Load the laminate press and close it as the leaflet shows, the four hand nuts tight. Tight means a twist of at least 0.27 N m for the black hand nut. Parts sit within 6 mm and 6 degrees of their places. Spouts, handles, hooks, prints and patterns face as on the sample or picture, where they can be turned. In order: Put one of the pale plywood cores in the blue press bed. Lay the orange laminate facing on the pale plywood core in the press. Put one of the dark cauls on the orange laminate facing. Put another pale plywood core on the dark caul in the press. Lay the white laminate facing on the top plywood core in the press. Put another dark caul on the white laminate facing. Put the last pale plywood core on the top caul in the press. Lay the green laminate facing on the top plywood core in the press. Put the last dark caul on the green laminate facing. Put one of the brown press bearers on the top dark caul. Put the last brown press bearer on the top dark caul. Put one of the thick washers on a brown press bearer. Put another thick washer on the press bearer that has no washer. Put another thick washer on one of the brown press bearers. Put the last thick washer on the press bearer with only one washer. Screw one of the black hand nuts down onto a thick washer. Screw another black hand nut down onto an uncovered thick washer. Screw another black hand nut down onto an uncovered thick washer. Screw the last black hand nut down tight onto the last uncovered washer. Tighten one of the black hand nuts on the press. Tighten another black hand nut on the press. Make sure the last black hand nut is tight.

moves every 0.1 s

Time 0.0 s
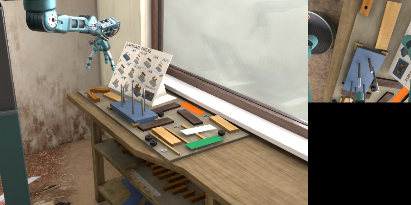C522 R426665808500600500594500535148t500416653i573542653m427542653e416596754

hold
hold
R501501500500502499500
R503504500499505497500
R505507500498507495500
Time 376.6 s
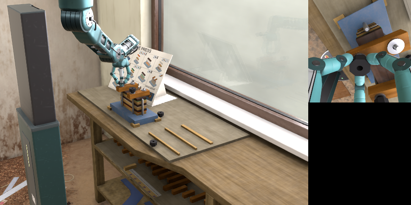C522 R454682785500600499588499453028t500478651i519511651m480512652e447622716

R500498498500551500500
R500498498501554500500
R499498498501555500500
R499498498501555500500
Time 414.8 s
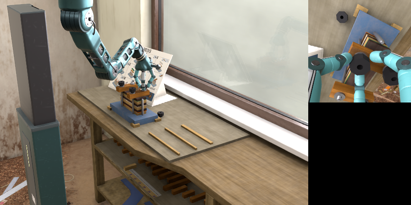C522 R486681767500600500414500449035t500477652i525515652m478513653e445638700

R501500499501482500500t500501500i499499500m502499499
Rt500504498i492495497m510494496
Rt500509496i486492494m517491493
Rt500512495i485491493m518490491
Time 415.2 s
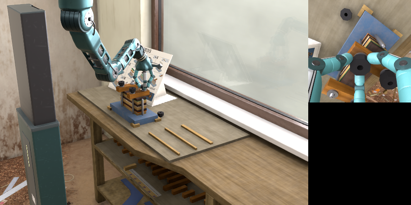C522 R486681767500600501419500442030t500478652i520512651m479512652e445639698

Rt500511495i489494495m516491492
R500500499499507500500t500507497i494497498m512493495
R499500499499527500500
R499500499499546500500
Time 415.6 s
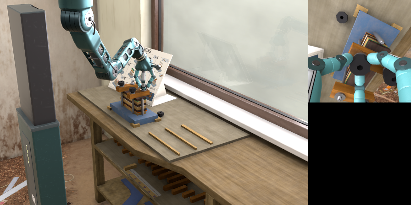C522 R486681767500600500407500464030t500478652i520512651m479512652e445638700

R499500500500555500500t500508497i493496497m513492494
R500500500500556500500t500510496i491495496m515491493
R500500500500556500500t500511496i489494495m517490492
R500500501499555500500
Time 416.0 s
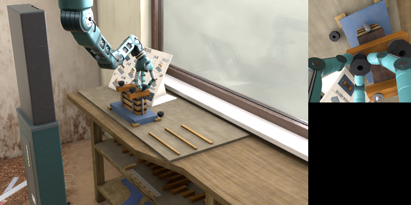C522 R486681766500600501410500544030t500478652i520512651m479512652e446628711

R500500501499551500500
R501500501500547500500t500509496i490495496m514491493
R501500501500533500500t500504499i496498499m506496498
Rt500499500i501500500m499500500
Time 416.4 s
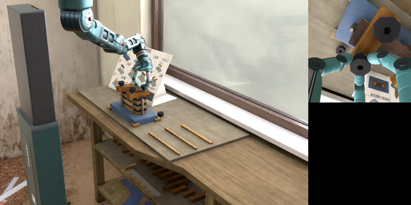C522 R486681766501600499448501585031t500478652i521512651m479512652e452612721

R501500501501489501500
R501500501501468501500t500498500i501501500m499501500
R500501501501455500500t500498500i501501500m498501500
R500500500500448500500
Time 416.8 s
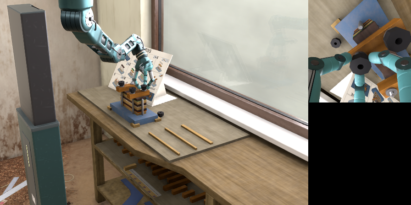C522 R486681767499600500415499552035t500475652i523513651m477513653e448622715

R500500499500445500500
R500500499501444499500i500500499
R500501499501443499500t500504500i498499501m504498500
R500500499500443500500
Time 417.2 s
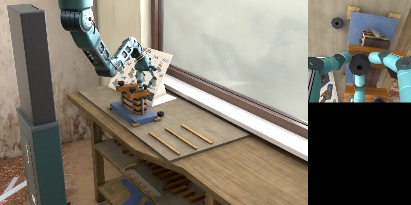C522 R486681767500600500404500472035t500476652i523513652m477513653e444636703

R501499499500452500500t500504500m501500500
R501500500501475500500t500499500i497498501
R500501500500502500500t500499500i496498500
R499501499500529500500i496498500
